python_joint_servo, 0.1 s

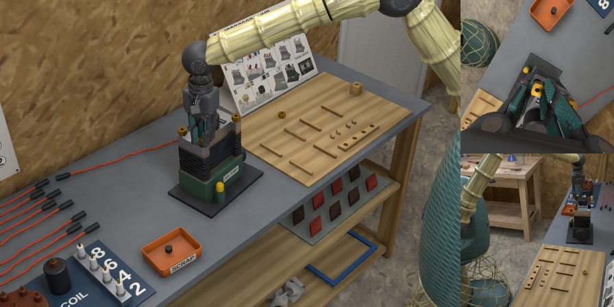R joints 146 -13 23 79 -3 -65 115, 782 117 243, 0 0 -100, 100 5 0, 22. Torso joints 503. Camera 92 1217 1197, 38 -69 -62, -88 -48 -1
arm.servo_j([2.541, -0.229, 0.401, 1.377, -0.053, -1.128, 2.002])
arm.gripper.move(0.022)
torso.move(0.503)

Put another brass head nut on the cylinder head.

arm.servo_j([2.538, -0.228, 0.406, 1.375, -0.061, -1.128, 2.366])
arm.gripper.move(0.000)
